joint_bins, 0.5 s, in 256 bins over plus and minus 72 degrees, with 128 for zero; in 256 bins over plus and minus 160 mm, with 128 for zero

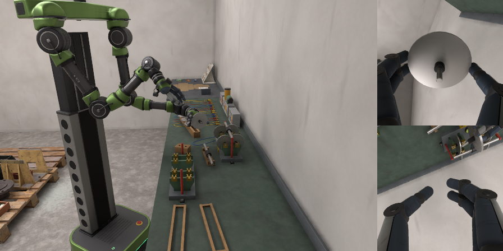R joints -35 21 113 -37 -102 -74, 597 60 1264, 56 42 -71, -35 90 25, 22, tips 0 -20 146, 12 19 147, -12 19 147. L joints 24 -5 90 73 -31 -153, 604 249 1103, 71 -71 0, 67 66 -34, 93, tips 0 55 145, 12 -55 147, -12 -55 147. Torso joints 829. Base. Camera 1254 -1023 1600, -46 82 -35, 87 49 -2

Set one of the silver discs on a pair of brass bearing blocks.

112 153 78 123 137 108 44 128 128 128 128 128 128 128 128 128 128 128 128 128 128 128 157 128 130 129 128 126 129 128 126 128 128 128 128 128
